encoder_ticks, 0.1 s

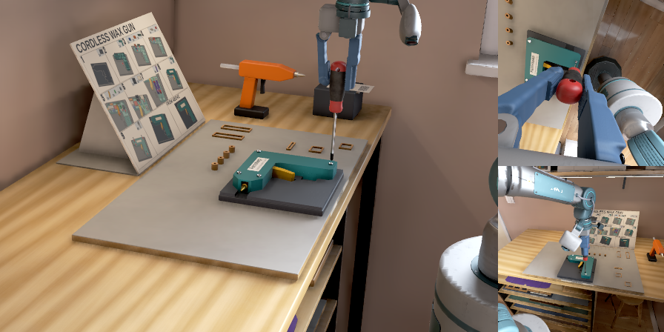R joints 33 3 107 -2 69 -122, 390 -241 227, 0 -3 -100, -100 1 0, 31. Torso joints 116. Base. Camera 201 1349 628, 22 -91 -35, -97 -25 5
2422,2081,3264,2029,2834,664,31,116,0,0,2048

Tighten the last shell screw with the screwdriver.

2410,2088,3267,2025,2836,1013,0,116,0,0,2048
